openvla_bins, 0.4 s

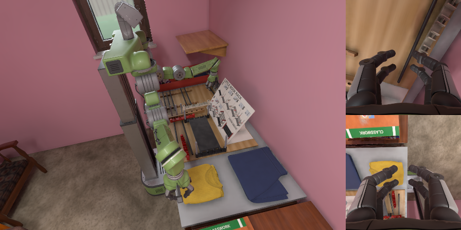R 27 311 666, 13 75 65, -98 21 -5, 23, tips 18 -20 147, 18 19 147, -18 19 147, -18 -20 146. L 357 -249 1513, 7 67 74, 86 -41 29, 34, tips 18 25 146, 18 -25 147, -18 -25 147, -18 25 147. Base. Camera 952, -13 -74 -66

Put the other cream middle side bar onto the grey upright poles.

128 132 131 128 128 128 47 128 128 128 128 128 128 128 128 128 128 128 128 129 132 131 128 128 128 69 128 128 128 128 128 128 128 128 128 128 128 128 128 128 128
